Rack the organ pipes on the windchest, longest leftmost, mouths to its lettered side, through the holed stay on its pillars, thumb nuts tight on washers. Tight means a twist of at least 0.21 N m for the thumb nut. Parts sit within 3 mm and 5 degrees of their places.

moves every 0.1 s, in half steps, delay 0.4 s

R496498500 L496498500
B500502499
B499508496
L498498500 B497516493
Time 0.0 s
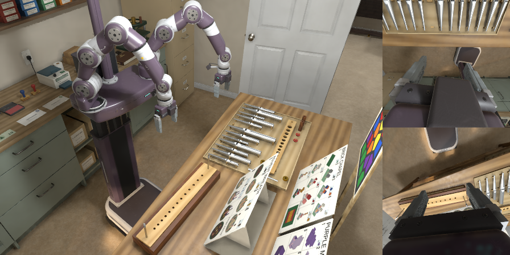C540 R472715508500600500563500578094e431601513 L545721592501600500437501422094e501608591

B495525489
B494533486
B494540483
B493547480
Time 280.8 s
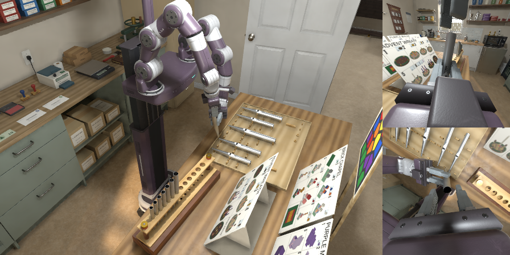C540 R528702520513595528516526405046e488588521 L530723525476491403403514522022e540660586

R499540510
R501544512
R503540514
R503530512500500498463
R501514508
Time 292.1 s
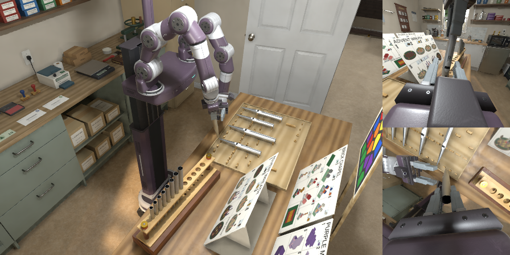C540 R527710522512595529517527405024e492593519 L538727541486496401401510513038e546661599

R430464412482456502500 L586554569540460523500
R435468403480454502500 L589556573540460523500
R441472399480454504500 L589556575540460523500
R449478394478452504500 L587556577540460523500
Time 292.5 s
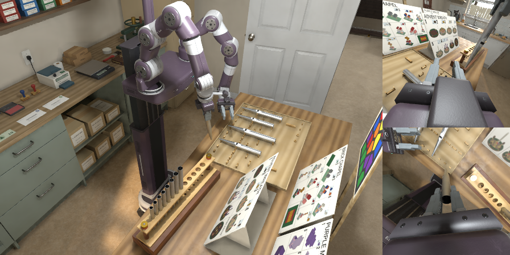C540 R516704510507597523536519409024e484587517 L556738555511521403401494487034e552658612

R454484390478452504500 L585556577540458523500
R458490389480456504500 L583554577540458523500
R460496387482460504500 L583552579542460522500
R466500390484464501500 L581552581542460522500
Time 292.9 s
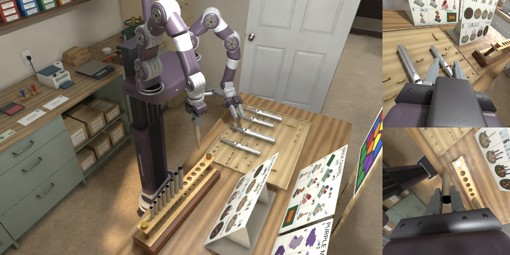C540 R504698490500599512565509424024e476584513 L574750570531549418410486458034e555653618

R473504400486468501500 L579550581540460523500
R482504425488476501500 L575548578538460523500
R488504451492484501500 L568544572536464521500
R494500476 L551532556529472516500
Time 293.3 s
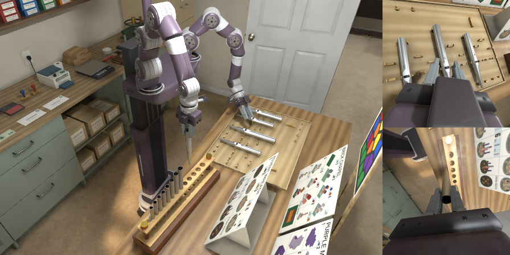C540 R497698470497600501582503443024e474586507 L590760584540571441426487434034e558651619

R497498492496498500500 L533518537521480508500
L516506519
L505500508504496502500
hold
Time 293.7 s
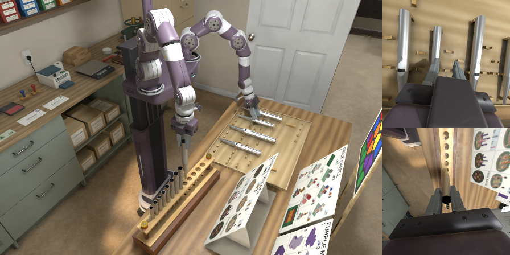C540 R494699455497600495590500456024e473589500 L606771600538589473448497415034e563653617

hold
hold
hold
R498514500 L502514502
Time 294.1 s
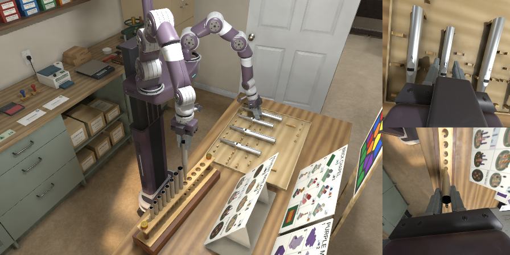C540 R493699455497600493590500456024e473589500 L608771602538590479452500412034e564654617

R496534500 L504530502
R498558500 L502540500
R498572500 L500542500
R498574500500500500500 L498536500
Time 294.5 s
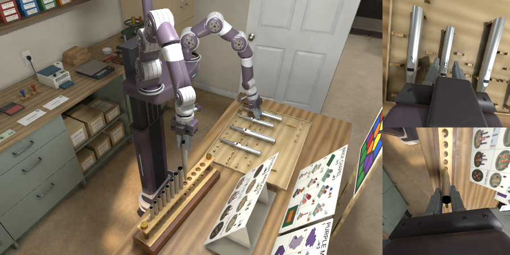C540 R494700455497600493590500456024e474590499 L608773602538590479452500412034e564655616

R498566500 L498524502
R496550502 L498510502
R496532502
R498522504
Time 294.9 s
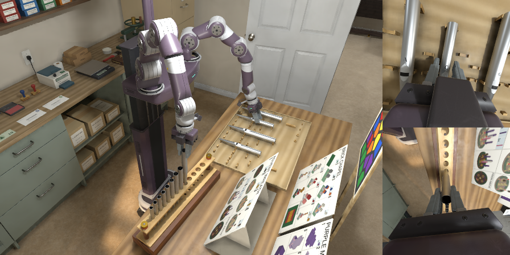C540 R494714455497600494590500456024e477598492 L609781602537590479452500412034e565664616

R498516502
R500508502
hold
hold
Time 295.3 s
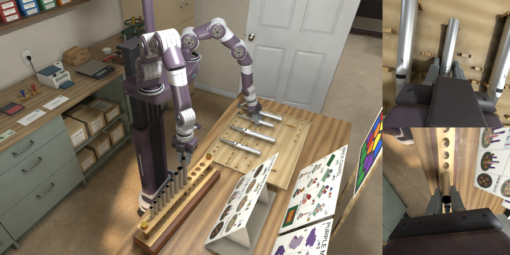C540 R493723455497600493590500456024e480604488 L609783602538590479452500412034e565665616

hold
R498502502
R498504502500500500517 L498498502500500500483
hold
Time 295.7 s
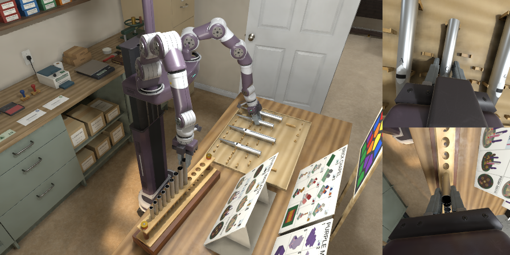C540 R494724455497600493590500456024e480605487 L609783602538590479452500412034e565665616

R498500502
L498498500
R498496502 L498496500
R498484500 L498484500
R498468504502502500500 L498466498
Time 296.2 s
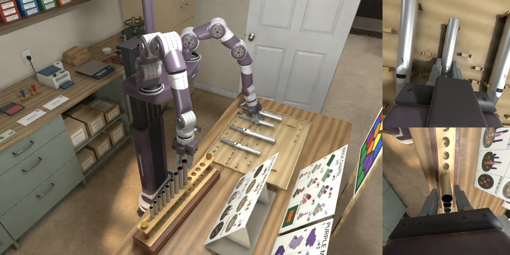C540 R494725455497600493590500456041e480605487 L609783602538590479452500412025e564665616

R506454522504508500500 L491446487496504498500
R518444543506518499500 L481432469492510495500
R530450566512528499500 L469432444485518491500
R539462585516536497509 L457438425479522488500
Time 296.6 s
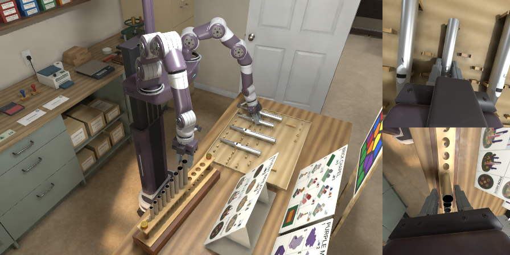C540 R494723455497600493590500456041e479603488 L609781602538590480452500412025e564662616

R544468593518540496500 L451442416475526486500
R546470594518542498500 L448442414473528486500
R546470594518542498500 L444442414473528486500
R544468597518542496500 L440442415471528484500
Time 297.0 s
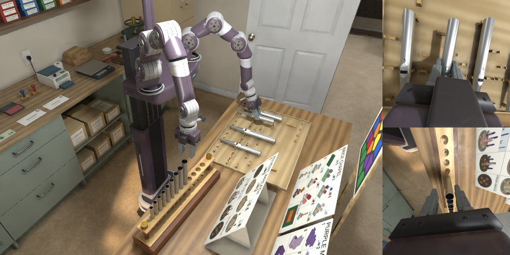C540 R498713465497600499582502443041e480595497 L605768594540587470445497417025e562650613

R544466597518542496500 L437442417471530484500
R546468594518542496500 L435442421471530484500e469492485
R546468594518540496500 L431442422470530482500
R546468592520540496500 L429444424468530483500
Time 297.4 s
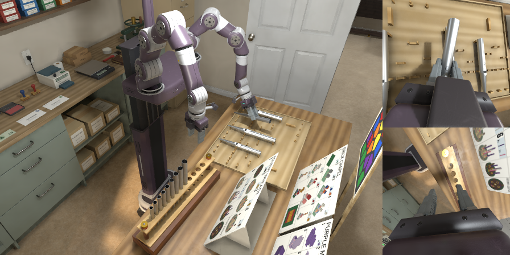C540 R508707484499599511562509422050e483590507 L594756576541575448430490429025e557644609

R544468587518538498500 L425446426468532483500
R539472577516534499500 L422446428468534483500
R529480560512526497500 L418446431466534483500
R517486539510518497500 L414448433466536481500
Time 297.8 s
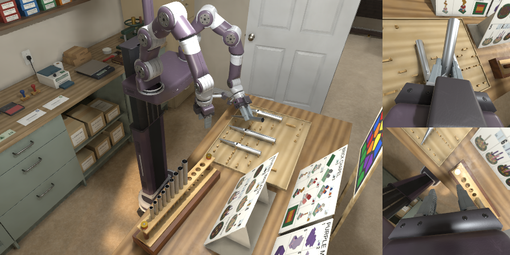C540 R518700503506598521537517409050e483586516 L580745560536559427416487448025e551642605

R508492519 L410452434464536479500
R501496506 L406456438464538479500
L405460442462538479500
L405466448462540479500
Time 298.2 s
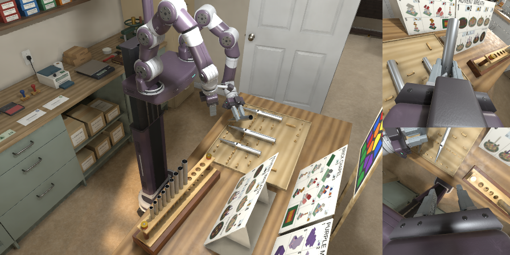C540 R526696517512596527517525405050e483584522 L565734545523537410405489471025e547644599

L410474456464538481500
L421482465468534483500
L440490477475524486500
L461494487483516489500
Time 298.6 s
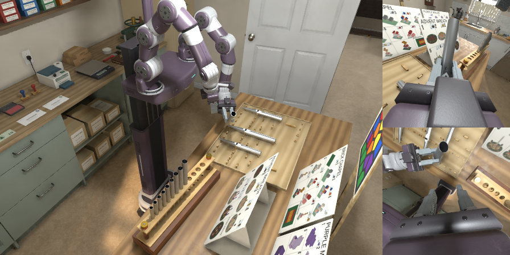C540 R526695518513595529515527405050e483584522 L548726534505514401400498495025e543650593

L479496494
L492498499498504498500
hold
hold
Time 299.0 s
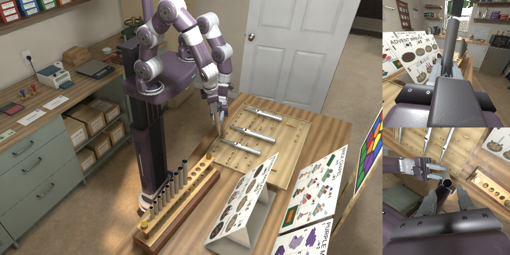C540 R526695518513595529515527405050e483584522 L533723526483493402402512516025e539658587

R498512504
R497528508
R499540512500498498500
R501544514
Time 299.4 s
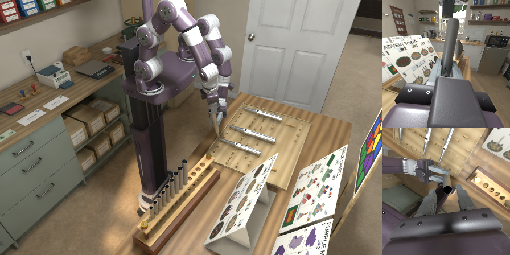C540 R526695518513595529515527405050e483584522 L530722525479491403403515520025e539660586

R505538512
R505528510500500500460
R501514508
hold
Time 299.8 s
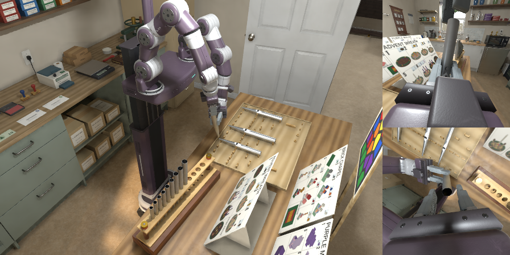C540 R526702520513595529516527405050e487588520 L530722525479491403403515520025e539660586

hold
R498500502 L498496500500500500515
hold
hold
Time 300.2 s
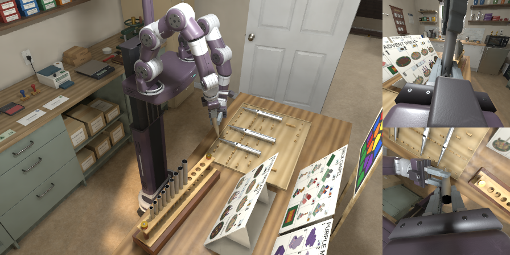C540 R527707521513595529516527405025e490591520 L531723525479491403403514520025e539660586

hold
L498500504
L502500518
L505502536
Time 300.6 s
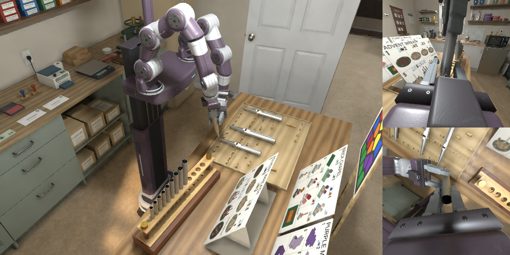C540 R527707521513595529516527405025e491591520 L530722525479491403403515520040e539660586

L515508559502496502500
R496496500 L526518570506490505500
R488490495498494500500 L538532549519480512500
R477484484496488500500e490494499 L548546518532470517496e519490506
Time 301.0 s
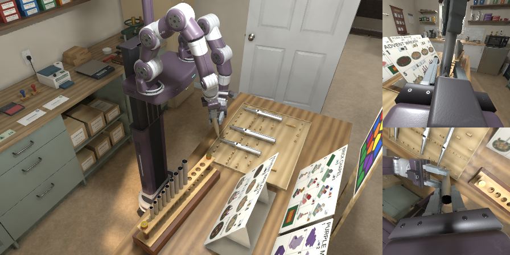C540 R527707521513595529516527405025e490591520 L531723528479491403403514520040e540660588

R459474465492480501500 L550552502538462521500
R443466449488472501500 L550556498538460523500
R436462433484462501500 L548556500538460523500
R437464425482456502500 L549556504540460523500
